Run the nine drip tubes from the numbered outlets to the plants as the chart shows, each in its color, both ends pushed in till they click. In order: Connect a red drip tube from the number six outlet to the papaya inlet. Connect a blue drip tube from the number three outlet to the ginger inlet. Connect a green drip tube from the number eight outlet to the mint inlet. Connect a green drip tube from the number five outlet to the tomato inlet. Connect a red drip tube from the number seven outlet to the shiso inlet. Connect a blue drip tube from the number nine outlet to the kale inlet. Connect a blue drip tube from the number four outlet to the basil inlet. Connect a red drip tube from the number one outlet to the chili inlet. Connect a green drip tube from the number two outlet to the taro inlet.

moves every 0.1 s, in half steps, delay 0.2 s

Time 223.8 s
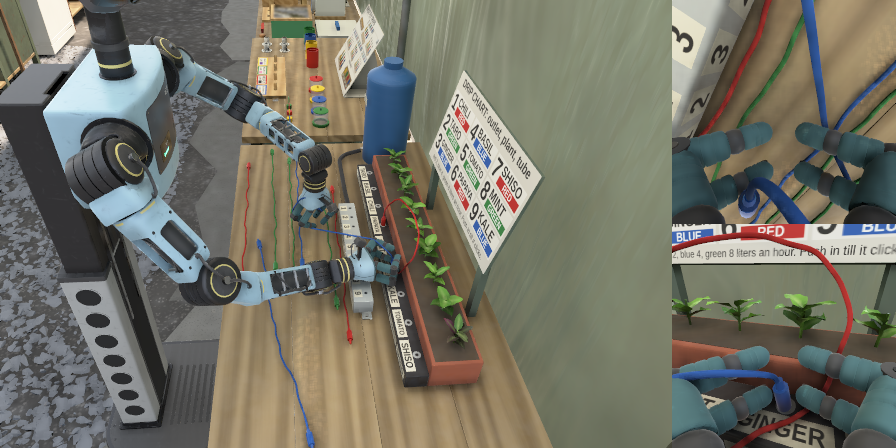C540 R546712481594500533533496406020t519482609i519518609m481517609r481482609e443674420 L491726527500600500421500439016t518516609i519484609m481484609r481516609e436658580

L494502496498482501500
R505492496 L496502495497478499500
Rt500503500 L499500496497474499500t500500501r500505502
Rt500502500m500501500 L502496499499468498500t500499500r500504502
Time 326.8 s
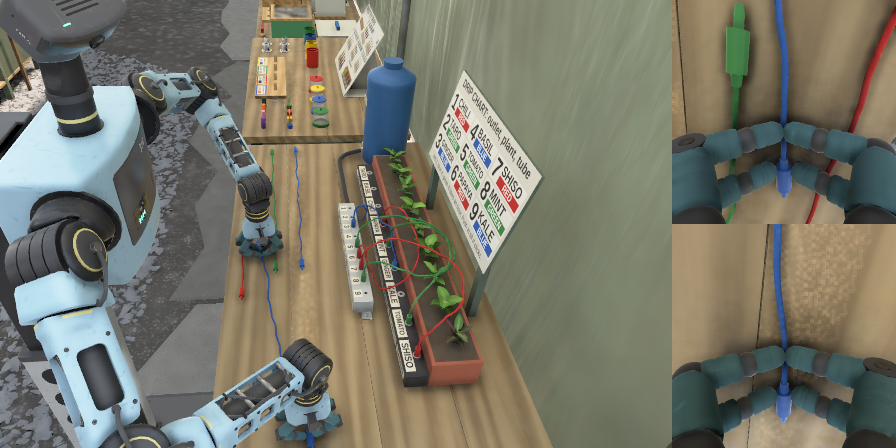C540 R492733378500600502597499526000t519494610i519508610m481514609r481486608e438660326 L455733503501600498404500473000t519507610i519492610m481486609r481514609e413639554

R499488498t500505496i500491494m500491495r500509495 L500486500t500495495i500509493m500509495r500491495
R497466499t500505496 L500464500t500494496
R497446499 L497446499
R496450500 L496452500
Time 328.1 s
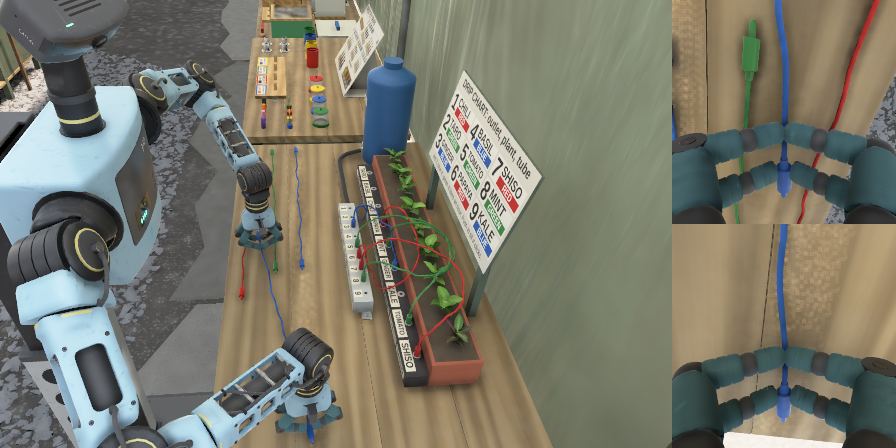C540 R492726377500600501597500526000t519494609i519507609m481512608r481488608e438657324 L456725503501600498404500473000t519506609i519493608m481488608r481512608e411635555

R501456508511512502500 L503458490489492500500
R506424515519520504500 L509424484482484498500
R508398521527528505500 L516398479473480497500
R517372528535536508500 L526372473466472496500
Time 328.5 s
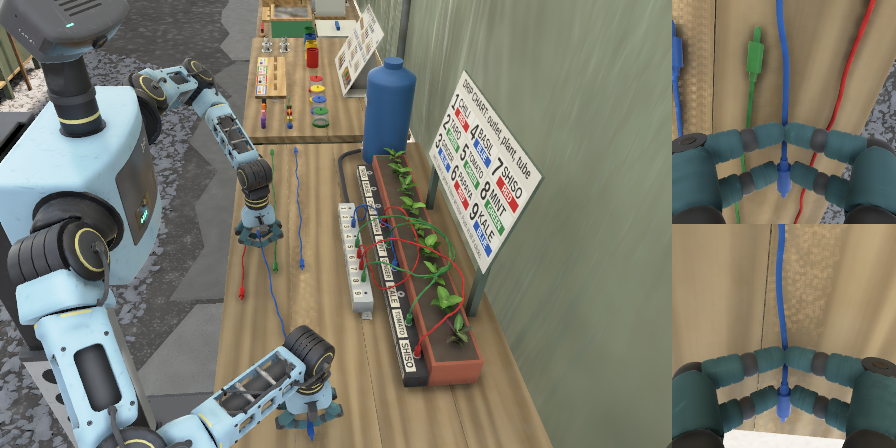C540 R493721379499600506598499521000t519494609i519507609m481512608r481488608e438656323 L456721501501600494405499470000t519506609i519493608m481488608r481512608e410632556

R525354533540542510500 L540354470460468496500
R536344538544546509500 L553346465456466495500
R543342539545550511500 L566346464454464496500
R550348541547550510500 L580350463453466494500
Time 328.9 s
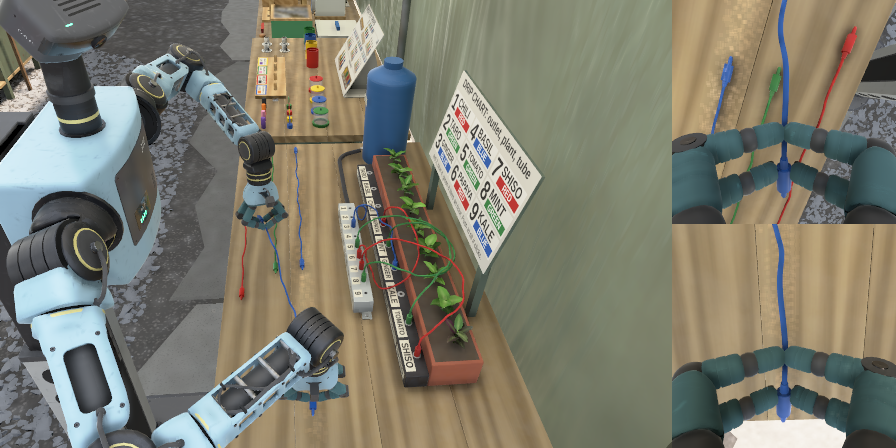C540 R496700384499597525600501500000t519494608i519507609m481512608r481488608e439652321 L462700497506597476410495456000t519506609i519493608m481489608r481512608e404623558

R554352542545550511500 L590354462452466492500
R561360543544550509500e537492518 L601360462450468491500
R566368544542550510500 L609368461449470489500
R569378547542548510500 L618378462448474488500
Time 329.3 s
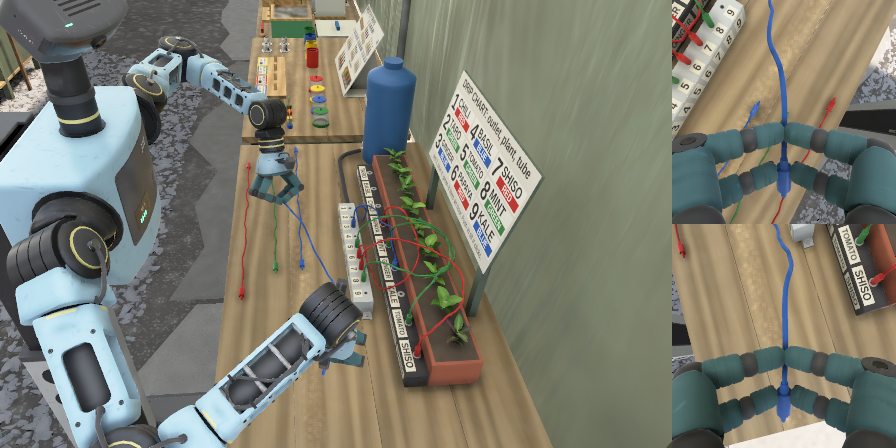C540 R503680390503590544597508478000t519494608i519507609m481512608r481488608e442651321 L473680492513590458418486444000t519506609i519493608m481489608r481512608e403620559

R572386548540546510500 L626386461447476484500e560518490
R574396549540544509500 L636396459445480480500e568520487
R575406551537542507500 L642408457441484475500
R574420553534540506500 L648422455440488471500
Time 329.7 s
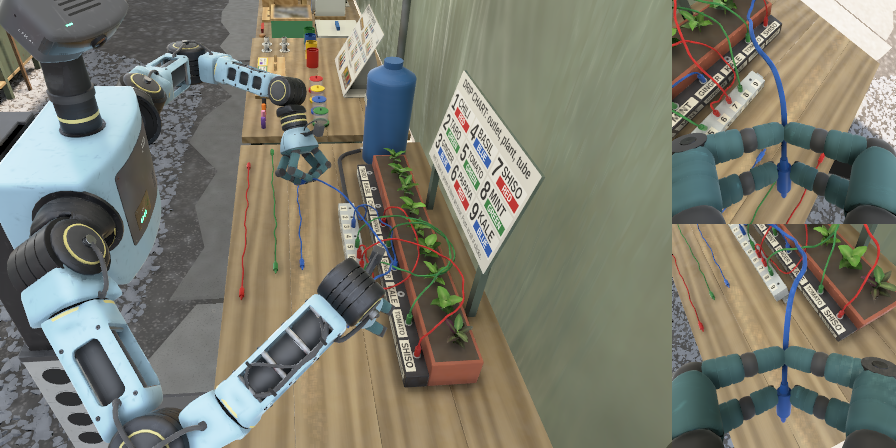C540 R516659398512578562587522455000t519494608i519507609m481512608r481488608e451650328 L494659484527572436426474439000t519506609i519493608m481489608r481512608e412622557

R572432556532536505500 L653436453437490468500
R568452562529532504500 L659458451435492465500
R565472565528528500500 L662482447435492463500
R553500568525524493500 L659516444441484462500
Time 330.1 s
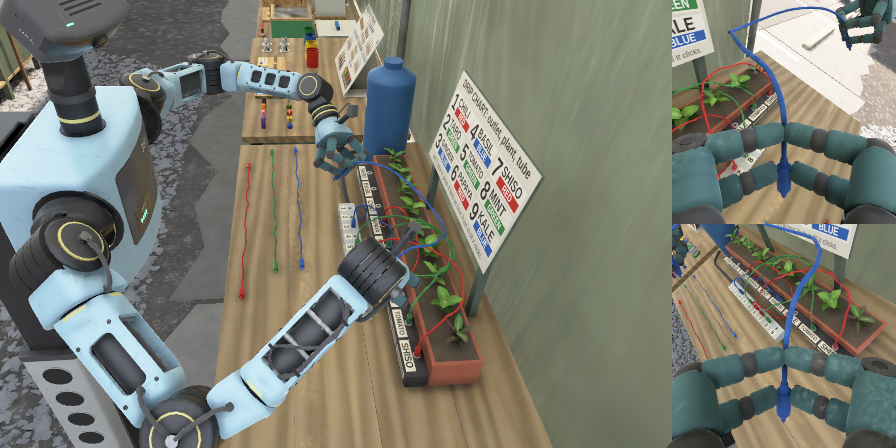C540 R528647407523567571575534444000t519494608i519507609m481512608r481488608e458649335 L517648477539544419424466445000t519506609i519493608m481489608r481512608e426630552

R541526568521522483500 L649548442449474468500
R520552563518520474500 L622580443467456474500e551602408
R500568556514518465500 L593600446483442483500e526584426
R486570542513516461500 L560600456498436488500e506556455
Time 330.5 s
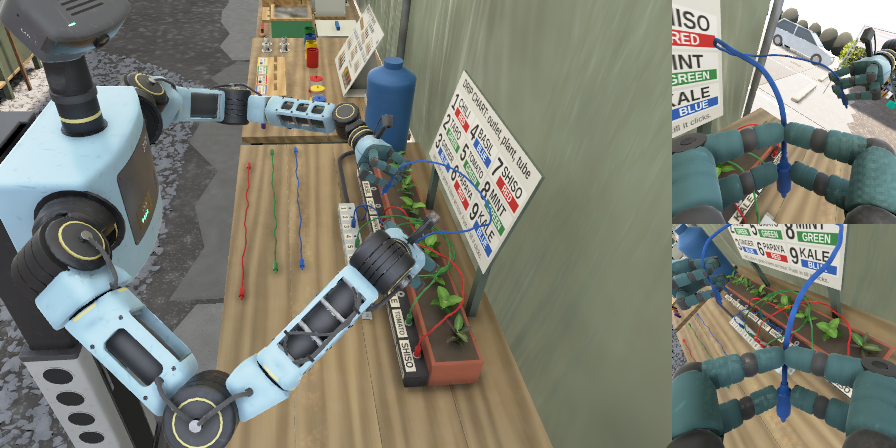C540 R536649417534557575570537440000t519494608i519507609m481512608r481488608e459654341 L541651468551513415422464448000t519506609i519493608m481489608r481512608e439646538

R478566532510514460500 L536592465508436493500
R476556522509512462500 L520578473512438493500
R477552517508510465500 L511568479515442494500
R476550516507510463500 L504564483518440491500
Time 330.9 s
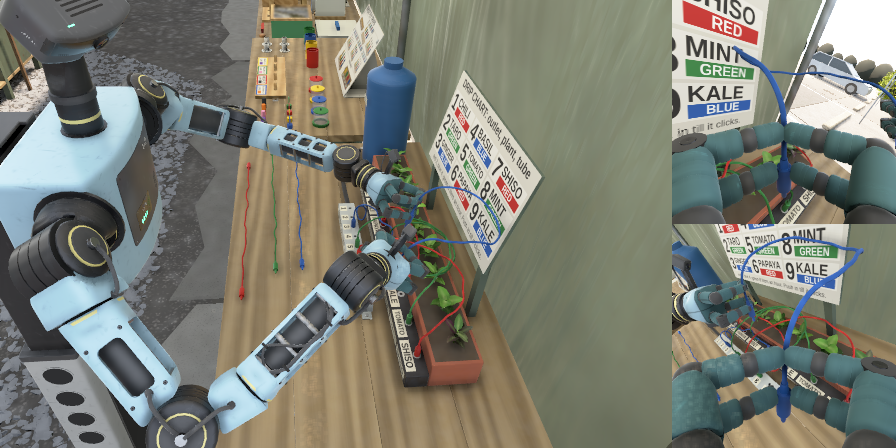C540 R534659423550544575572527436000t519494608i519507609m481512608r481488608e449664340 L551666463576510436441468426000t519506609i519493608m481489608r481512608e441652533

R475550514509510460500 L501566487520438490500
R470554511510510458500 L496570489525434488500
R469556509510510453500 L494572489529428487500
R467558508513508450500 L489572489530426484500
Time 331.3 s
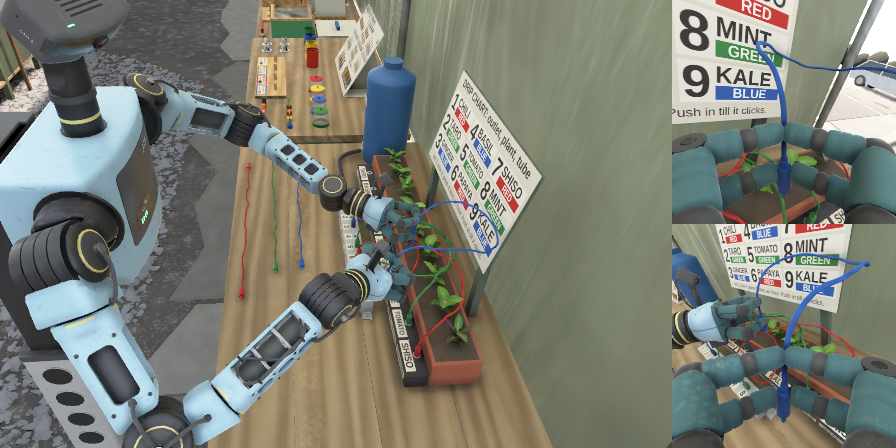C540 R531667425562529573573515433000t519494608i519507609m481512608r481488608e438671340 L552675461592510463466478409000t519506609i519493608m481488608r481512608e446649530

R467560508513508450500 L487574488530428482500
R466568506512506457500 L484580487528438483500
R468578506510506469500 L483588483522452485500
R470586505506504481500 L482594486514468491500e501542395
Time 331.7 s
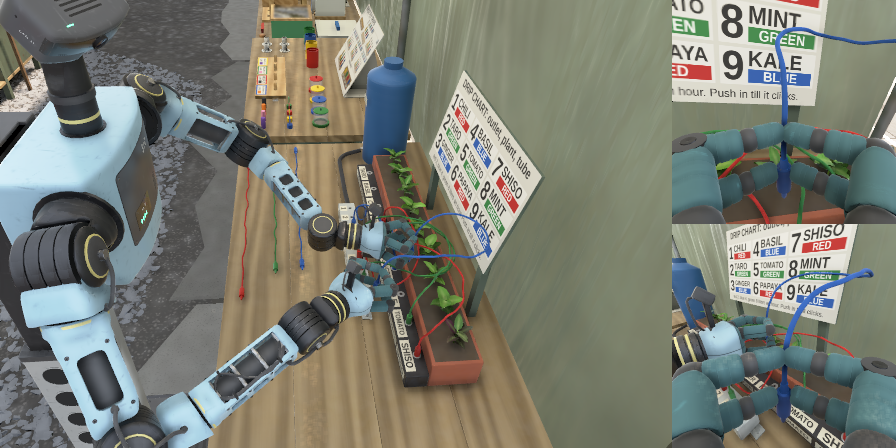C540 R527675427569508572572501431000t519494608i519507609m481512608r481488608e429674339 L552687460600504500500494400000t519506608i519493608m481488608r481512608e449658515

R474588504 L482594487e496532412
R480576503 L486582492
R486560503 L490564495
R493538503 L493540498
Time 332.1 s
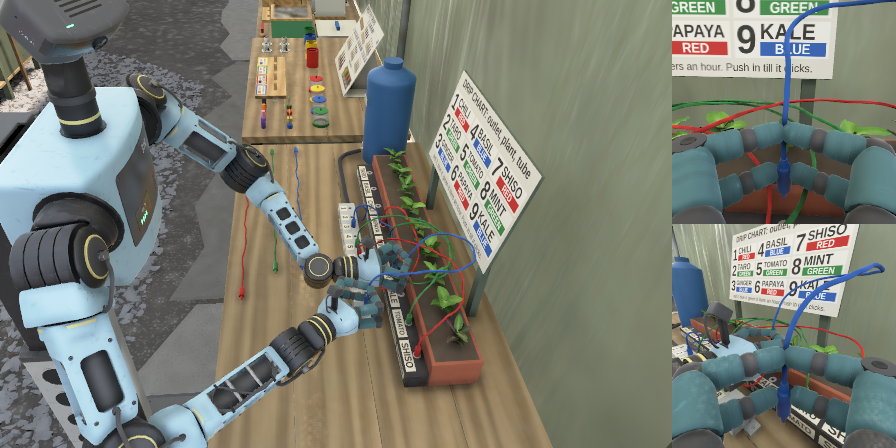C540 R523687427571500571571497429000t519494608i519507609m481512608r481488608e430672337 L550699459599500513513500401000t519506608i519493608m481488608r481512608e449663503

hold
hold
hold
hold
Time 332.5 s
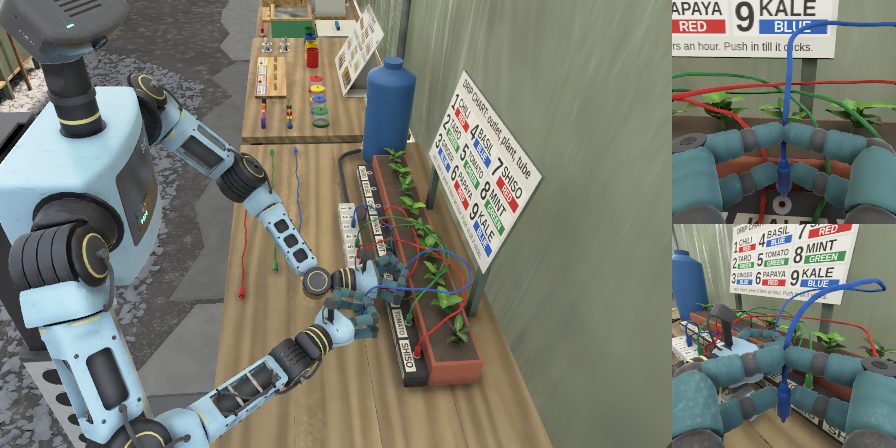C540 R523693427571500571571497429000t519494608i519507609m481512608r481488608e432671336 L549706458599500514514500401000t519506608i519493608m481488608r481512608e448665496

hold
hold
hold
R497496503 L497498503
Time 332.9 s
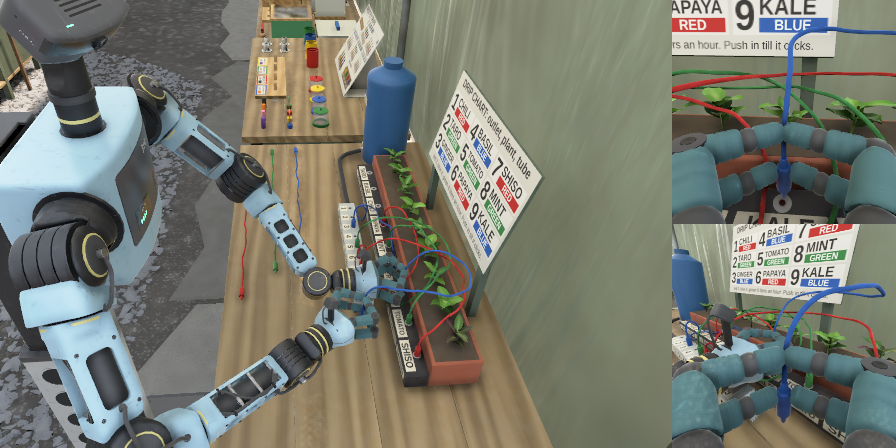C540 R523694427571500571571497429000t519494608i519507609m481512608r481488608e432671336 L549706458599500514514500401000t519506608i519493608m481488608r481512608e448665496

hold
hold
L497498503
hold
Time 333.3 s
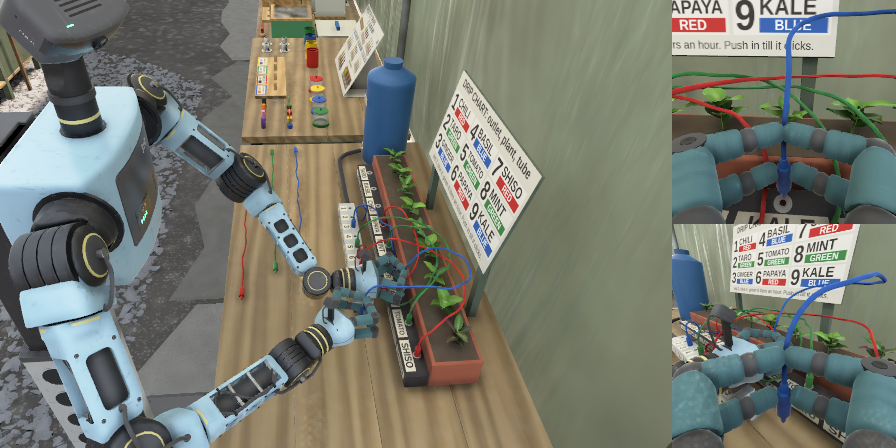C540 R522693428571500571571497429000t519494608i519507609m481512608r481488608e432671336 L549706458599500514514500401000t519506608i519493608m481488608r481512608e448665496

hold
hold
hold
hold
hold
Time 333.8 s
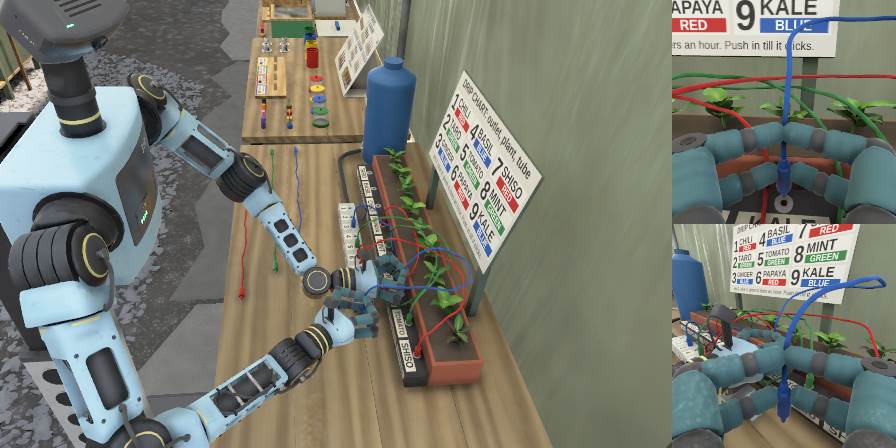C540 R522693428571500571571497429000t519494608i519507609m481512608r481488608e432671337 L549706458599500514514500401000t519506608i519493608m481488608r481512608e448665497

L498504501502502499500
L496508501
L496510501
L496510501
L498510501
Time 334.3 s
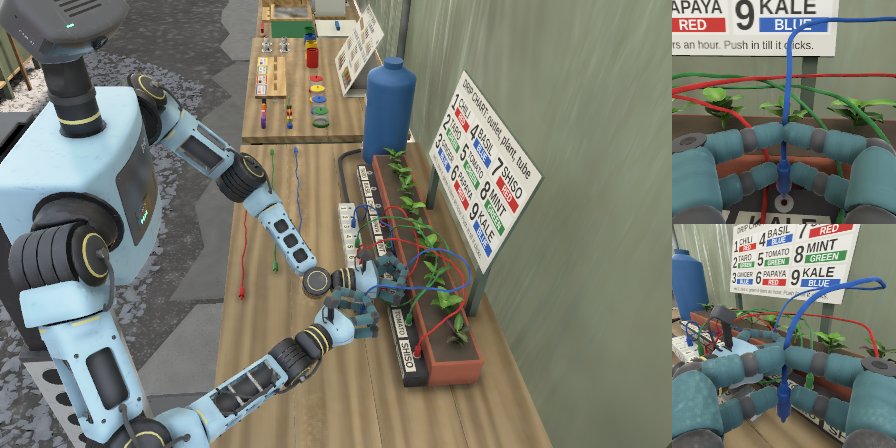C540 R522693428571500571571497429000t519494608i519507609m481512608r481488608e432671337 L549707459599500513513501401000t519506608i519493608m481488608r481512608e448666496

L500510500
L500512500
L498510501
L496508501
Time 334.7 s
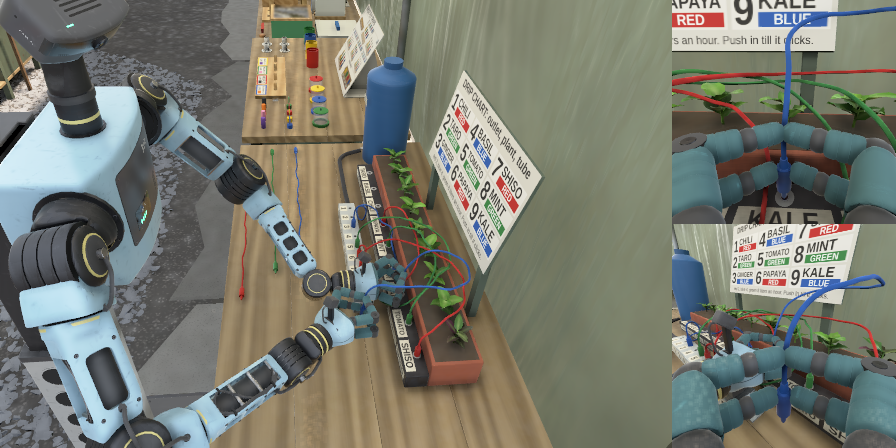C540 R522693428571500571571497429000t519494608i519507609m481512608r481488608e432671337 L549708458599500513513501401000t519506608i519493608m481488608r481512608e448666495

hold
hold
L499502503
hold
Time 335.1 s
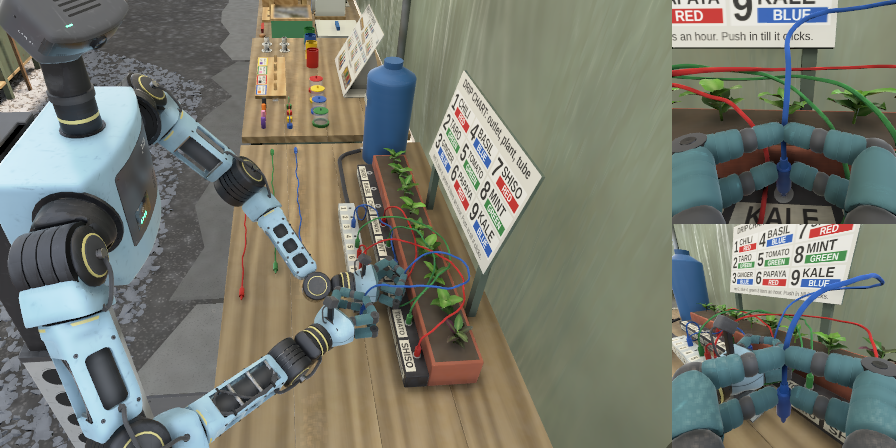C540 R522693428571500571571497429000t519494608i519507609m481512608r481488608e432671337 L549709458599500513513501401000t519506608i519493608m481488608r481512608e448666493

hold
hold
Lt500494495i500509493m500509494r500491494
L498504501t500491493i500514489m500514490r500486490
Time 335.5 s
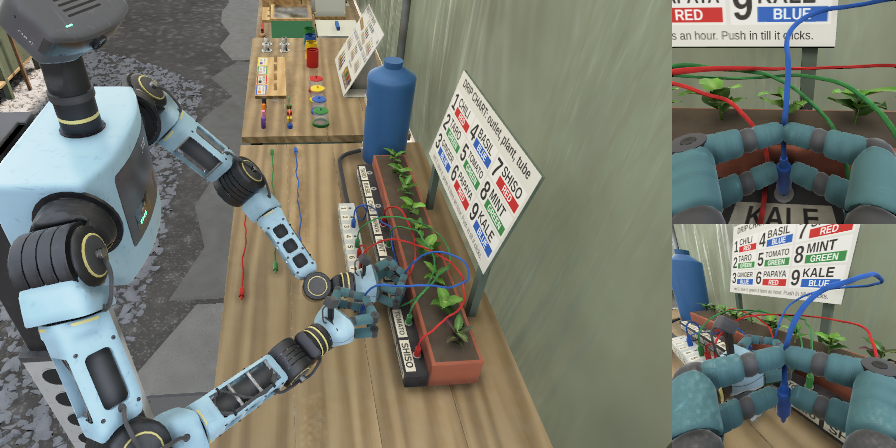C540 R522693428571500571571497429000t519494608i519507609m481512608r481488608e432671337 L549710458599500513513501401000t519506608i519493608m481488608r481512608e448666493

L498506501t500490491i500516486m500516487r500485487
L496508501
L496510501r500485487
L497512503r500485488
L499516503
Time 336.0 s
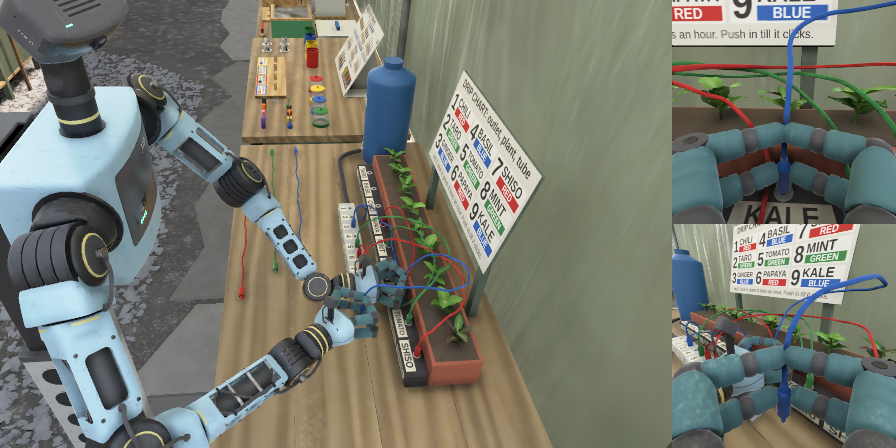C540 R522693428571500571571497429000t519494608i519507609m481512608r481488608e432671337 L549710458599500513513501401000t519506608i519494608m481489608r481511608e448666492

L499516503
L496516501
hold
hold
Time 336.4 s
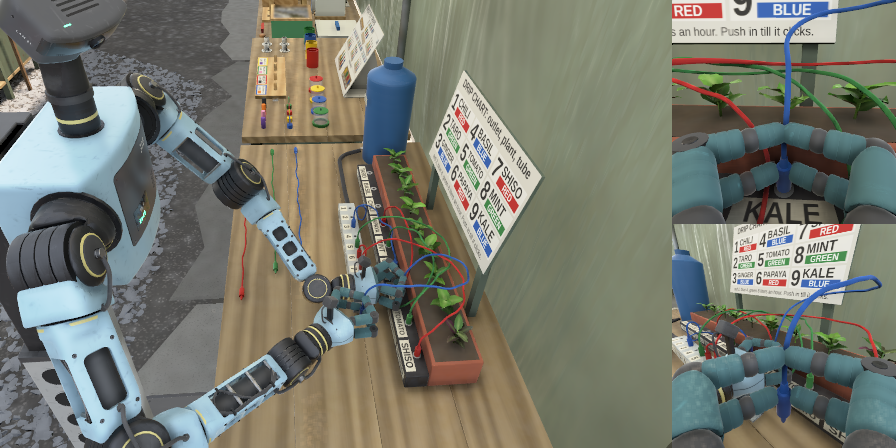C540 R522693428571500571571497429000t519494608i519507609m481512608r481488608e432671337 L549712458599500513513501401000t519506608i519494608m481489608r481511608e447666490

hold
hold
hold
L496502501
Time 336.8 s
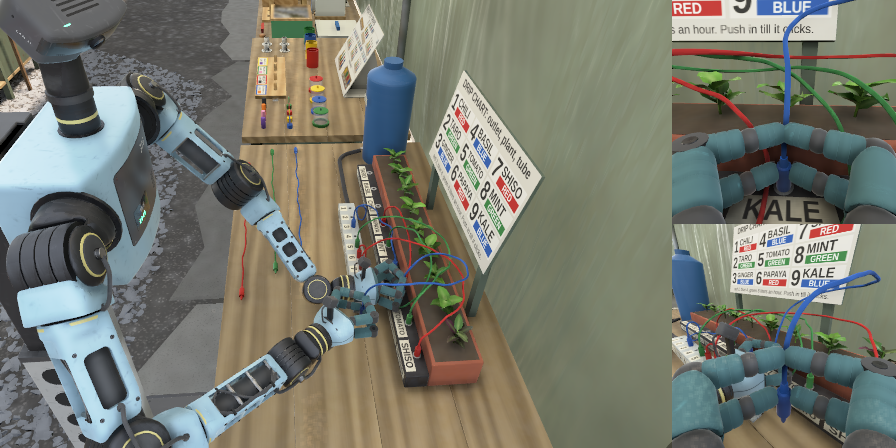C540 R522693428571500571571497429000t519494608i519507609m481512608r481488608e432671337 L549712458599500513513501401000t519506608i519494608m481489608r481511608e447666490

L496496501
L496494501
hold
hold
L496496501
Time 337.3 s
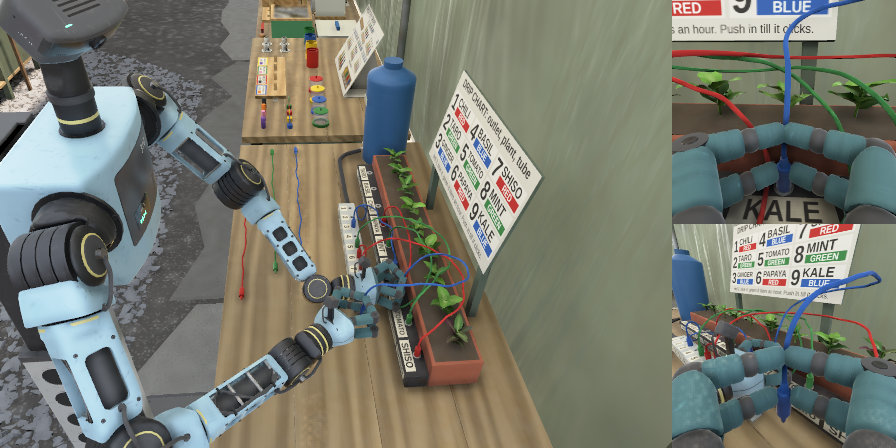C540 R522693428571500571571497429000t519494608i519507609m481512608r481488608e432671337 L549712458599500513513501401000t519506608i519494608m481489608r481511608e447667491

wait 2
Lt500492493i500513489m500514489r500486489
Lt500499497i500504495m500506495r500494495
Lt500509500i500493500m500497500r500503500
Lt500510501i500488501m500493501r500506501
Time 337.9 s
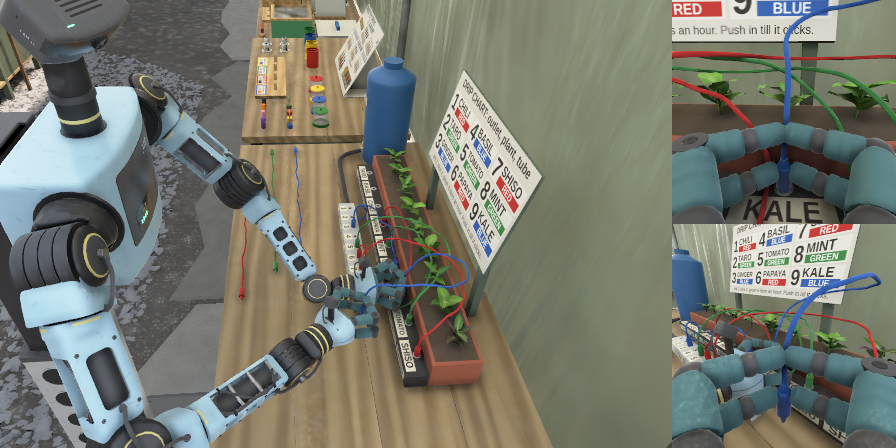C540 R523693428571500571571497429000t519494608i519507609m481512608r481488608e432671336 L549711458599500513513501401000t519506608i519494608m481489608r481511608e447667492

Lt500511502i500487502m500493501r500506501
Lt500506501i500492501m500494501r500505501
Li500497501m500496501r500502501
Lt500499500m500497501
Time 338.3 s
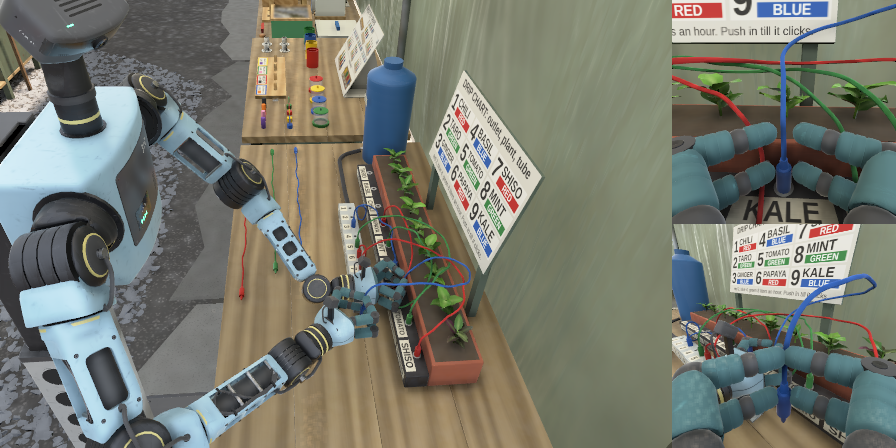C540 R522693428571500571571497429000t519494608i519507609m481512608r481488608e432671336 L549711458599499513513501401017t519517609i519483609m481483609r481517609e447667492

L496496501t500499500
L492488501
L487470501m500500501
L485448501e504490550
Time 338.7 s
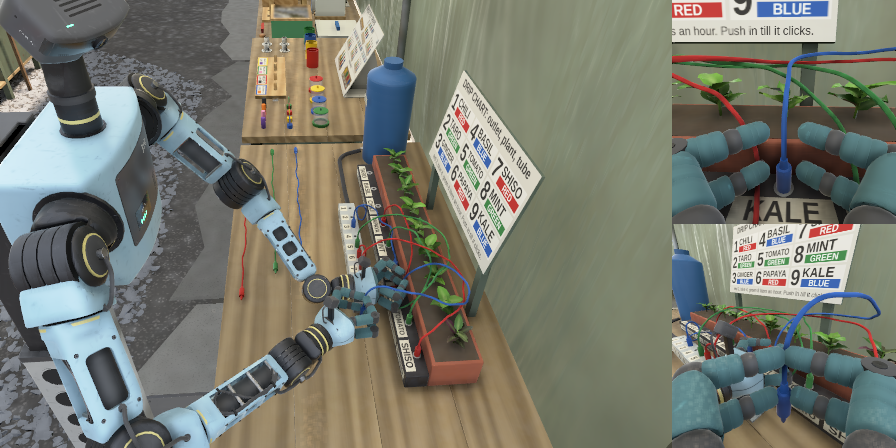C540 R522693428571500571571497429000t519494608i519507609m481512608r481488608e432671336 L549711458599500513513501401019t519517609i519482609m481480609r481518609e447667492

R497498503 L484434502t500499500i500502499m500502499r500498499e507486557
R496500506501500497500 L484432504500498500500t500497498i500505497m500505497r500495497
R496502517 L478428510t500499500i500502499m500502499r500498499
R496506534 L468418518501496497500m500501500r500500501
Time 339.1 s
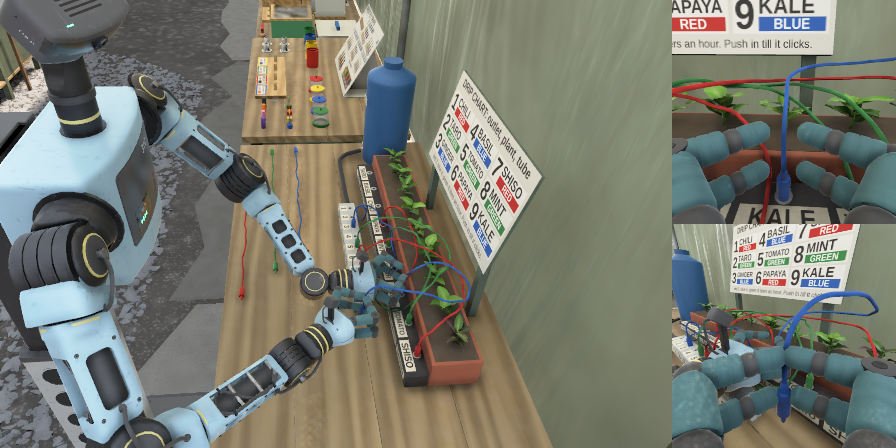C540 R522693428571500571571497429000t519494608i519507609m481512608r481488608e432671337 L547704458599500513513500401018t519517609i519483609m481481609r481517609e448665501

R497514561 L454406541501496497500t500501501i500499501m500500501e486482587
R498522591 L436402567501496497500i500499501e473474609
R499530611 L422410594r500501500e458466627
R502534619 L411424615e440458636
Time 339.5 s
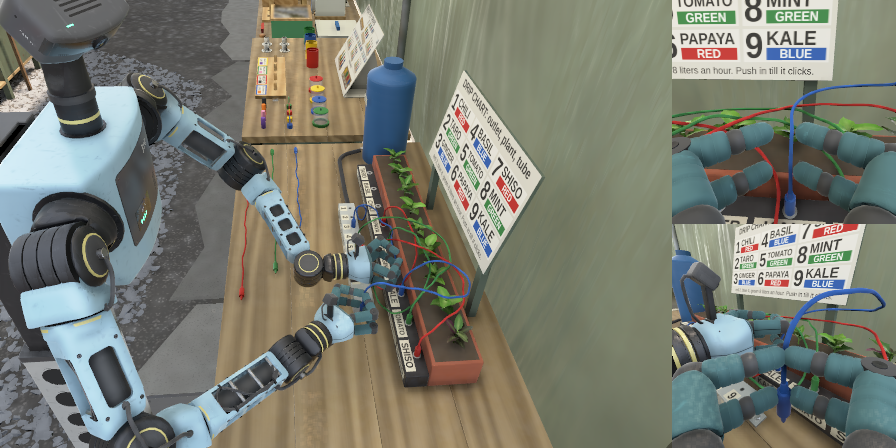C540 R522695433571499571571497429000t519494608i519507609m481512608r481488608e432675343 L542692461599500515515501401016t519516609i519484608m481483609r481516609e445663513

R508536610 L408444625e426452633
R513536596 L411460626499502498500e418446623
R516532575 L420474616e420446605
R517530556499500503500 L432482603
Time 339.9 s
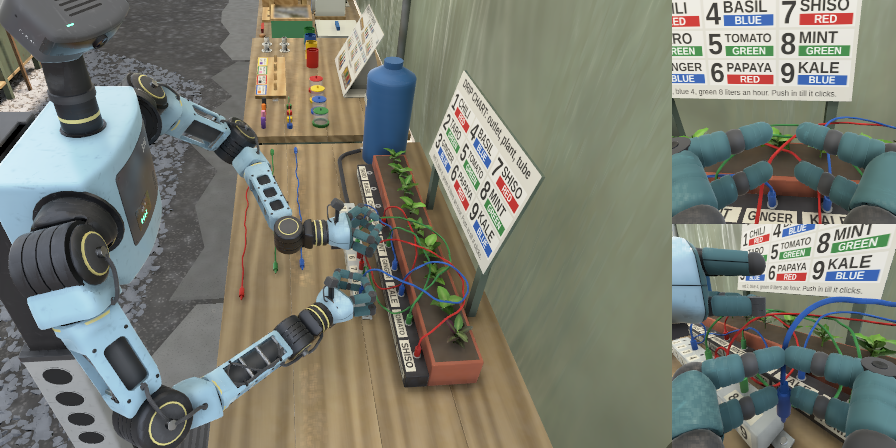C540 R523699449571498571571497429000t519494608i519507609m481512608r481488608e435679355 L531681476599500515515501401016t519516609i519484609m481483609r481516609e439658529

R514524537 L444490583499502498500
R513518523 L456494566
R509512514 L468498544
hold
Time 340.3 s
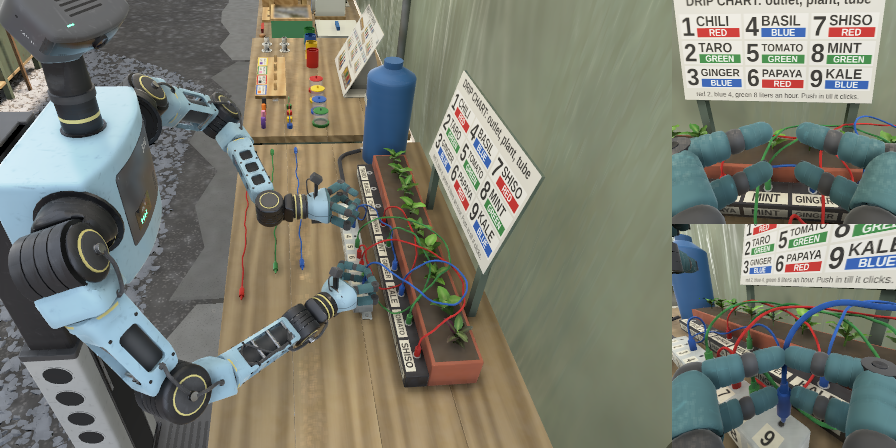C540 R526705460571499571571497429000t519494608i519507609m481512608r481488608e440679366 L519678494599500514514500401016t519516609i519484609m481483609r481517609e424648546

hold
hold
L498498501
hold
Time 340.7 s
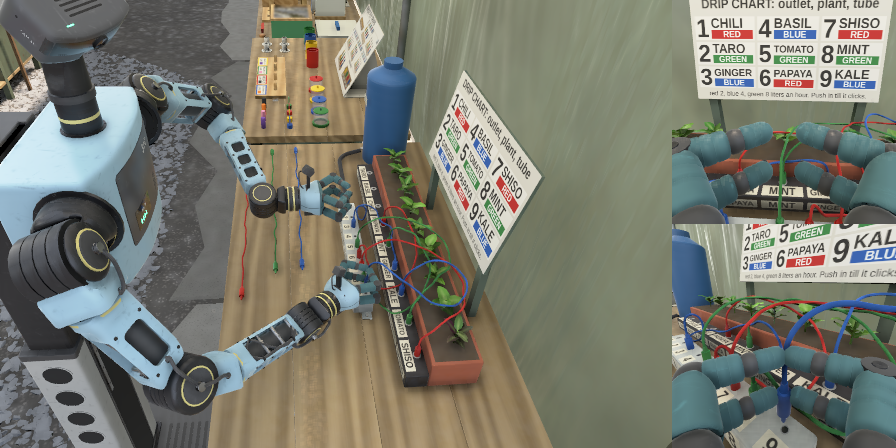C540 R527706461571499571571497429000t519494608i519507609m481512608r481488608e441678368 L516678498599500513513500401016t519516609i519484609m481483609r481517609e422646548

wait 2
L499498496
R498498494
L498498494
hold
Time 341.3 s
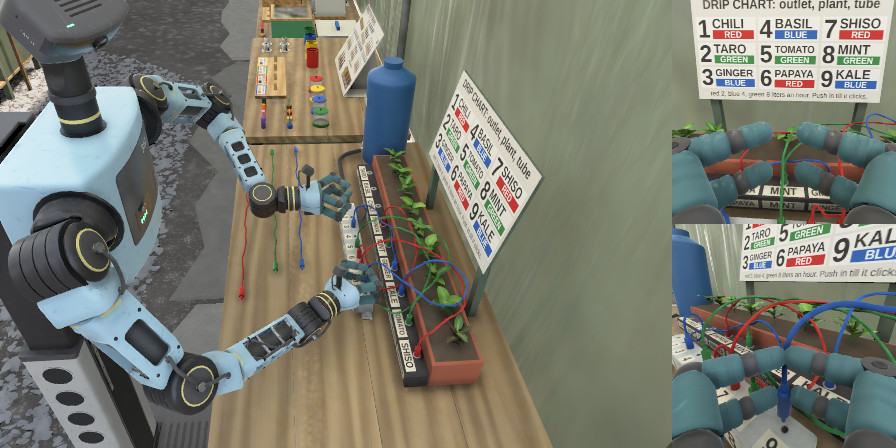C540 R527706461571500571571497429000t519494608i519507609m481512608r481488608e441678368 L516678499599500513513500401016t519516609i519484609m481483609r481517609e422646548

L499498496
hold
hold
R497504497
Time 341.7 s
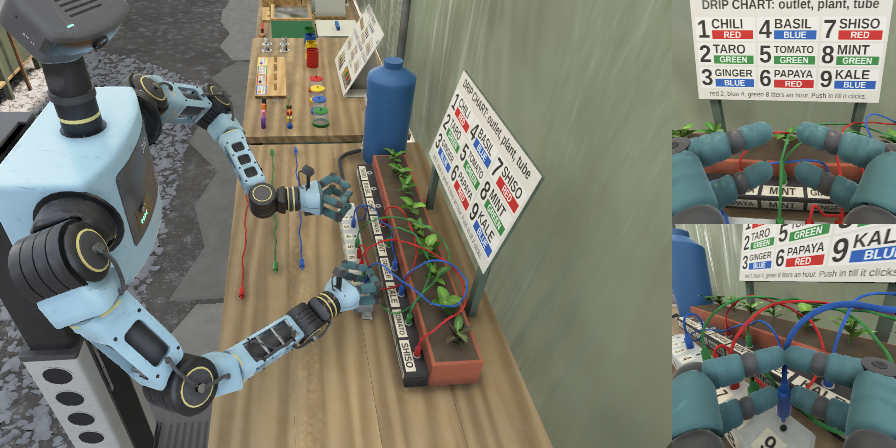C540 R527706461571500571571497429000t519494608i519507609m481512608r481488608e441678368 L516678498599500513513500401016t519516609i519484609m481483609r481517609e422647548

R497510497
R497512497
R497510499498500501500
R499510498
R500510500
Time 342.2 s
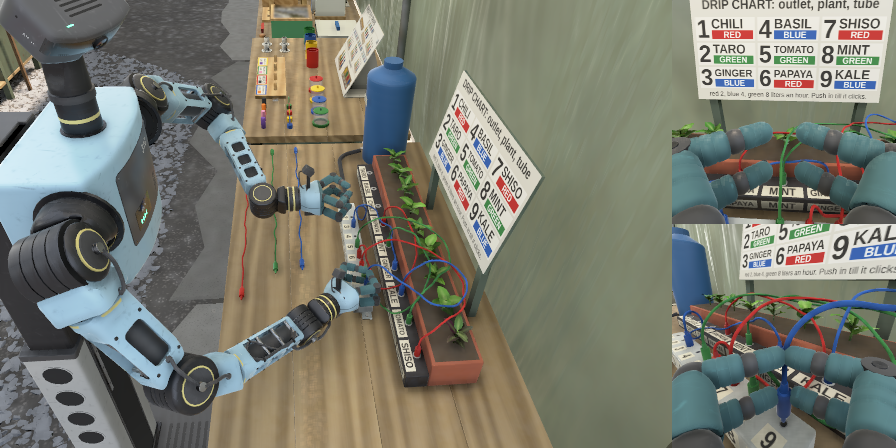C540 R527707461571500571571497429000t519494608i519507609m481512608r481488608e441678368 L516678498599500513513500401016t519516609i519484609m481483609r481517609e422647548

R500512500
R499512498
hold
hold
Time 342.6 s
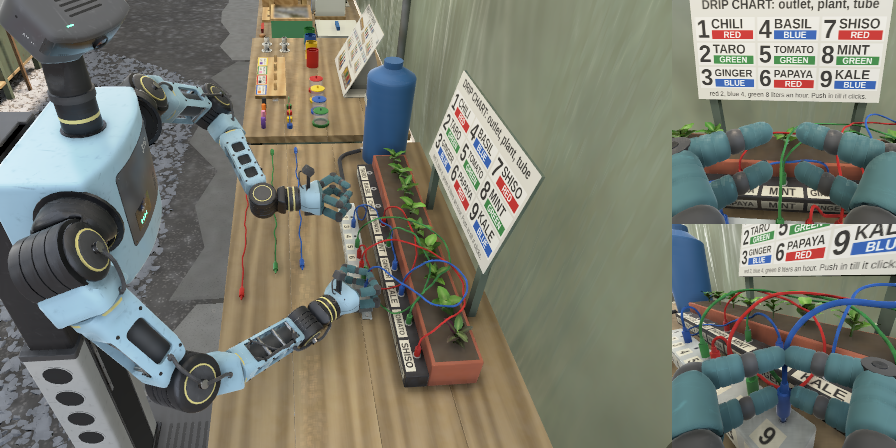C540 R527709461571500571571497429000t519494608i519507609m481512608r481488608e442678369 L516678498599500513513500401016t519516609i519484609m481483609r481517609e422647548

hold
hold
hold
R497502499t500507494i500489490m500488492r500511492
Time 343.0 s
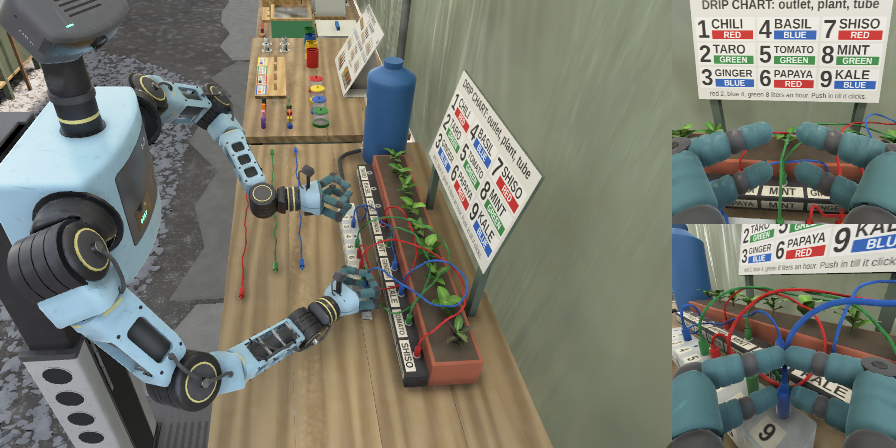C540 R527710461571500571571497429000t519494608i519507609m481512608r481488608e442678369 L516678498599500513513500401016t519516609i519484609m481483609r481517609e422647548

R497504499t500510492i500485486m500484488r500515488
R497506499t500510492i500484486r500516488
R499506498
R499510498m500485487
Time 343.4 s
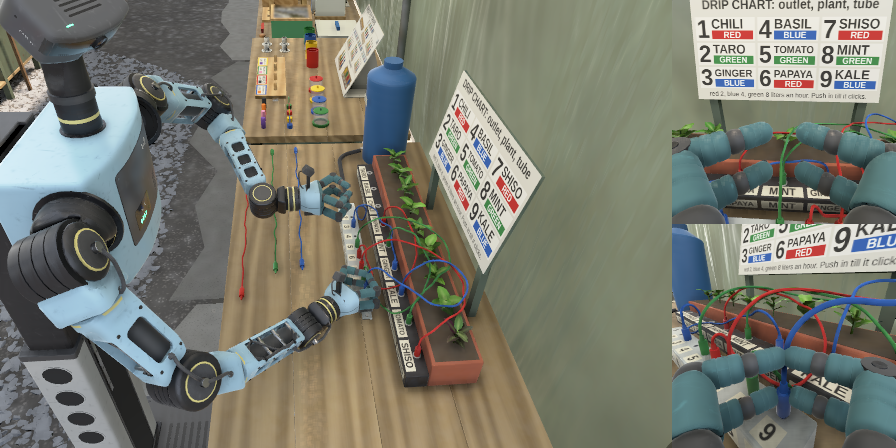C540 R527710461571500571571497429000t519495608i519507608m481510608r481489608e443678369 L516678498599500513513500401016t519516609i519484609m481483609r481517609e422647548

R499514498
R499516498
R499518498
R497516499
